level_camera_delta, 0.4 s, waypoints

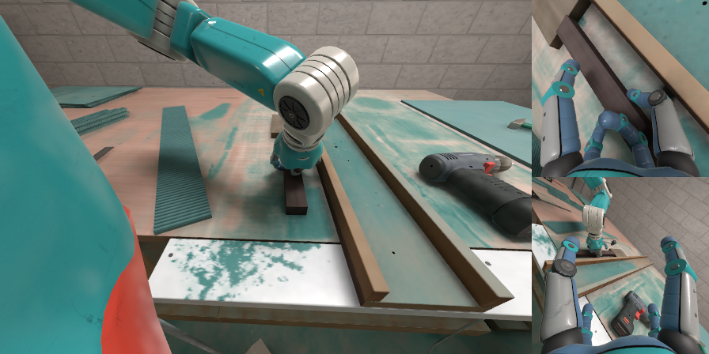R 313 29 50, -55 10 83, 83 14 54, 126, tips 0 -73 123, 72 0 123, 0 72 123, -72 0 123. L 59 225 334, 3 83 56, 100 -2 -2, 31, tips 0 21 124, 72 0 123, 0 -24 128, 17 0 84. Camera 243, 0 61 79, 100 0 0

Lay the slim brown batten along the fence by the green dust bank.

R500499500500500500500 L500499500500500500530t500518498i500500500m500480502r500500495
